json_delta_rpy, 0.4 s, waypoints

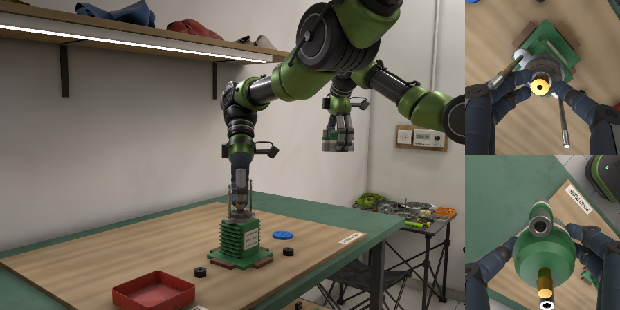R 593 -372 249, 0 0 -100, -75 66 0, 49, tips 0 -33 145, 12 34 146, -12 33 146. L 639 8 146, 5 -5 -100, -65 76 -7, 25, tips 0 22 145, 12 -20 146, -12 -20 146. Base. Camera 60 715 366, 64 -76 -12, -76 -65 0

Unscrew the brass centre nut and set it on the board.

{"right": {"position": {"x": -0.1, "y": -0.1, "z": 0.9}, "grip": 0.27, "thumb": {"thumb_x": 0.0, "thumb_y": 22.5, "thumb_z": -6.7}, "index": {"index_x": 0.0, "index_y": -18.4, "index_z": -4.2}, "middle": {"middle_x": 0.0, "middle_y": -17.3, "middle_z": -4.0}}, "left": {"position": {"x": 0.1, "y": -1.0, "z": 0.1}, "rotation": {"roll": 0.1, "pitch": 0.0, "yaw": 0.3}, "grip": 0.12, "thumb": {"thumb_x": 0.0, "thumb_y": -5.3, "thumb_z": 0.0}, "index": {"index_x": 0.0, "index_y": 5.2, "index_z": 0.0}, "middle": {"middle_x": 0.0, "middle_y": 5.9, "middle_z": 0.0}}, "base": {"forward": -0.1, "left": 0.0, "turn_left": 0.0}}
